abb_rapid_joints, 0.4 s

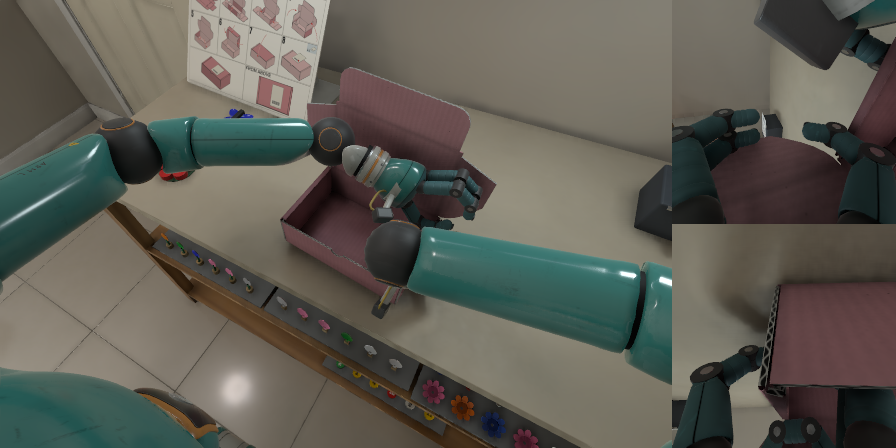R joints 110 58 -93 122 56 -74 11, 505 -112 775, 43 -3 -90, 6 100 0, 6, tips 0 -11 128, 12 12 130, -12 10 130. L joints 94 38 -65 82 121 -31 -53, 565 -157 882, 6 -93 -36, -1 36 -93, 41, tips 0 27 128, 12 -32 131, -12 -32 131. Torso joints 374. Base. Camera 206 -155 1320, 49 31 -81, 48 -87 -4
T_ROB_R: MoveAbsJ [110.3,57.6,-93.0,122.0,55.8,-74.4,11.2], vmax, fine, tool0;
T_ROB_R: g_MoveTo 5.6;
T_ROB_R: Set_thumb [0.0,-11.3,128.1];
T_ROB_R: Set_index [11.5,12.4,129.7];
T_ROB_R: Set_middle [-11.5,10.4,129.8];
T_ROB_L: MoveAbsJ [93.8,37.9,-64.7,81.9,121.2,-30.9,-52.7], vmax, fine, tool0;
T_ROB_L: g_MoveTo 41.4;
T_ROB_L: Set_thumb [0.0,26.8,127.6];
T_ROB_L: Set_index [11.5,-31.5,130.5];
T_ROB_L: Set_middle [-11.5,-31.9,130.6];
Set_torso [374.1];
Set_base [0.0,0.0,0.0];

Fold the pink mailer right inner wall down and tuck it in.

T_ROB_R: MoveAbsJ [110.3,57.4,-93.1,121.7,55.9,-74.5,11.1], vmax, fine, tool0;
T_ROB_R: g_MoveTo 0.4;
T_ROB_R: Set_thumb [0.0,-8.7,128.2];
T_ROB_R: Set_index [11.5,12.5,128.9];
T_ROB_R: Set_middle [-11.5,3.8,125.8];
T_ROB_L: MoveAbsJ [91.0,36.3,-62.9,79.8,122.2,-31.9,-57.2], vmax, fine, tool0;
T_ROB_L: g_MoveTo 61.2;
T_ROB_L: Set_thumb [0.0,46.9,130.7];
T_ROB_L: Set_index [11.5,-31.6,130.3];
T_ROB_L: Set_middle [-11.5,-32.0,130.5];
